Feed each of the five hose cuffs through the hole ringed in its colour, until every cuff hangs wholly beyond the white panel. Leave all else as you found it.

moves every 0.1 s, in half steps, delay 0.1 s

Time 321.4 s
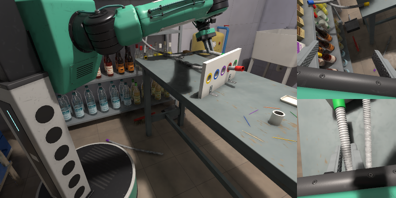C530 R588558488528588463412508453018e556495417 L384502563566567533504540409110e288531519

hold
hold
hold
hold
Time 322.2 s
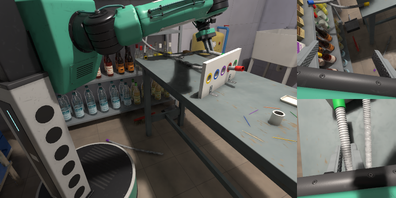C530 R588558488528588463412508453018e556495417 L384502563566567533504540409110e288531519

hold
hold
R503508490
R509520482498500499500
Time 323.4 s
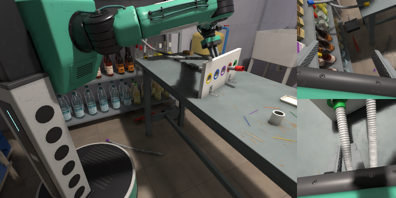C530 R595567477529587460412508453018e559499410 L384502563566567533504540409110e288531519

R532500438
R532500438e506498456
R527500446e504498462
R520498461500500500518
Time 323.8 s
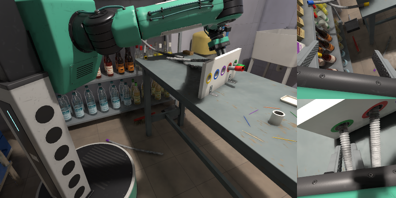C530 R602567464529587460412508453018e561500399 L384502563566567533504541409110e288530519

R511498479
R503498490
hold
hold
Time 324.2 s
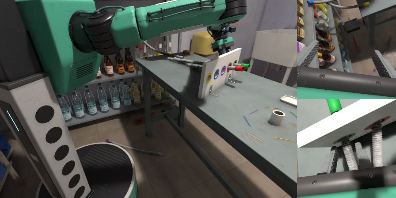C530 R604567460529587460412508453036e561500394 L384502563566568533504540409110e288531519

hold
hold
hold
R497498501
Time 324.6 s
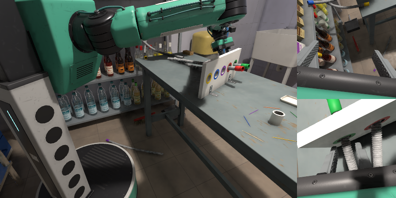C530 R604567460529587460412508453036e561500394 L384502563566568533504541409110e288531519

hold
hold
hold
hold
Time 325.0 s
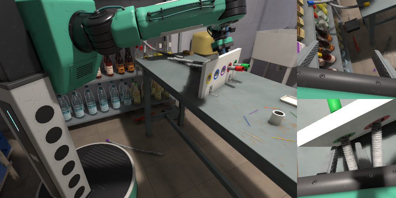C530 R604567460529587460412508453036e561500394 L384502563566568533504541409110e288531519

hold
hold
hold
hold
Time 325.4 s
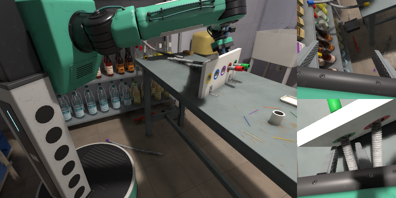C530 R604567460529587460412508453036e561500394 L384502563566568533504541409110e288531519

hold
hold
hold
hold
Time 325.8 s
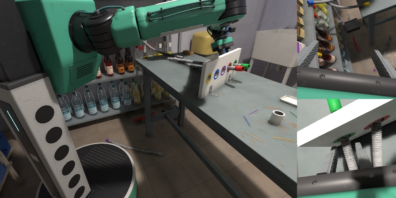C530 R604567460529587460412508453036e561500394 L384502563566568533504541409110e288531519

hold
R495482502
R488464510
R478448527502504501500
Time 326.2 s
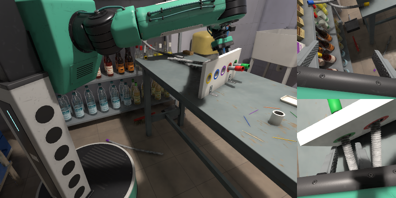C530 R604565461529587460412508453036e561500394 L384502563566568533504541409110e288531519

R466444545504510502500
R453456566505516503500
R443476577507524504500
R440490575511534505500
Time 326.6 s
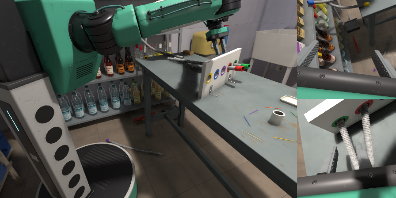C530 R597556470525589461409508460036e560496401 L384502563566567533504541409110e288531519

R442496567516544508500
R442500565518548509500e486502554
R442500565518550509500e485502551
R443498568518550509500
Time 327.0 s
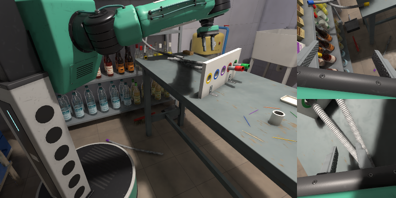C530 R583555487506594466400504494036e557496414 L384502563566568533504541409110e288530519

R443500568518548509500
R443500568518548509500
R443498568518550509500
R444498566518550509500
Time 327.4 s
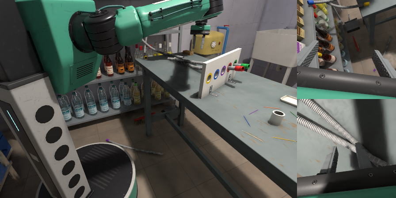C530 R570555503489597479405496531036e555497422 L384502563566568533504540409110e288531519

R446498567519548507500
R450498569518548509500
R450500569518548509500e492504521
R451500570518550509500
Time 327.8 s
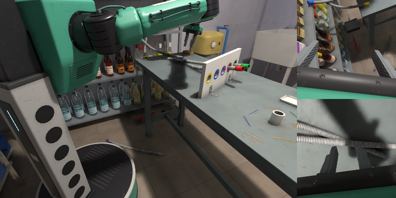C530 R559555518478597498423484562036e553499426 L384502563566567533504541409110e288531519

R452498568518550509500
R455500567520548510500
R457502568521548508500
R457504572519548507500
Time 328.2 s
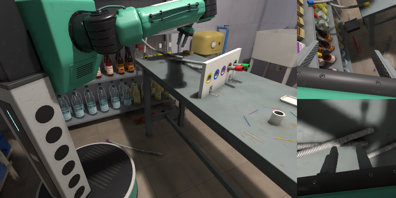C530 R549555533474595519452470583036e552500429 L384502563566567533504540409110e288530519

R453504579518548509500
R453504584518550509500
R452504586518550509503e476496544
R454506587519548507500e470496550
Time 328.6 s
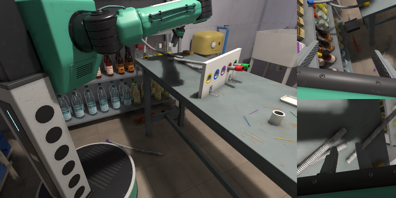C530 R539556551479590539487458590036e550501434 L384502563566568533504540409110e288530519

R459508585519548507500e466496554
R462510584519548507500
R465508583519548507500
R464510580519550507500
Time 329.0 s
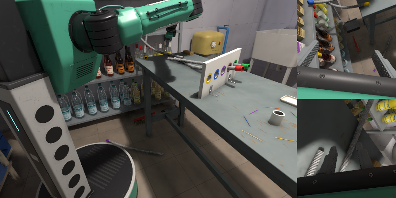C530 R529559570491583556522447582039e543499445 L384502563566567533504540409110e288530519

R467510579519550507500
R468510576519546507500
R472510569517542506500
R478506552513534505500
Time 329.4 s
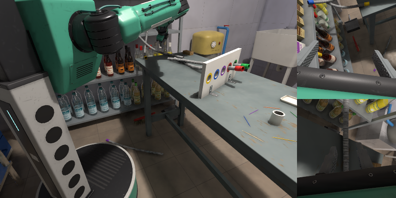C530 R522562587507575566552441561039e530497459 L384502563566567533504540409110e288530519

R486502533508524502500
R495500513504512500500
R501498503
hold
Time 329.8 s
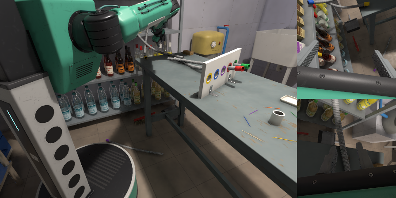C530 R519563594516571568561439550039e521497467 L384502563566567533504540409110e288530519

hold
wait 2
R503498495
hold
hold
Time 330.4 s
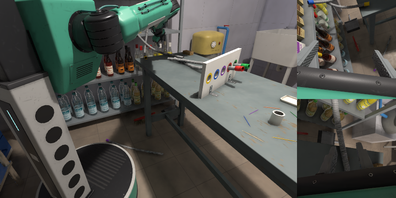C530 R519563594516571568561439550039e521497467 L384502563566567533504540409110e288530519

R500498496
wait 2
R502512505
R504530515500498500497
R504552527
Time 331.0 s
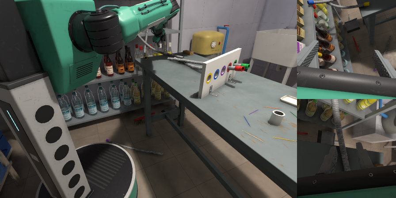C530 R520564594516571568561439550039e521498467 L384502563566567533504541409110e288530519

R509564536499496497497
R510564543
R511554544
R508540533
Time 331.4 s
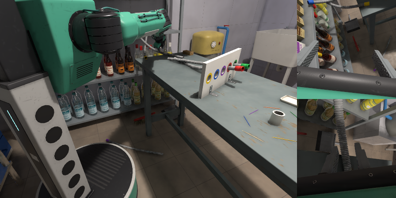C530 R521577603515572568559439552033e512514474 L384502563566568533504540409110e288530519

R506524523503502499467
R504514509
R500508496500500500500
R500502491
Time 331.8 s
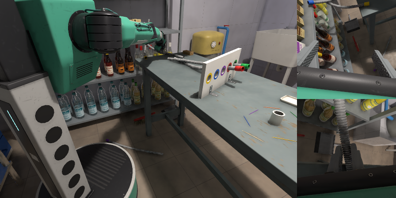C530 R522584609515572568560438552017e495529481 L384502563566567533504540409110e288530519

hold
hold
hold
hold
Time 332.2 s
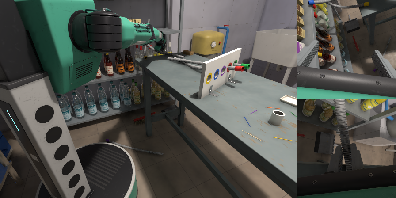C530 R522584609515572568559438552017e493530482 L384502563566567533504540409110e288530519

R496500489
R488498487499500502500
R479498483496498504500
R468498479494498508500
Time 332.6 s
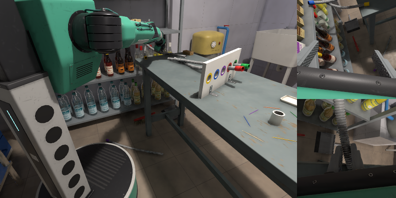C530 R521584609515572568559439552017e497528481 L384502563566567533504540409110e288530519

R463500477494498508500
R467500477494498508500
R472500479495498506511
R482500487496500504500
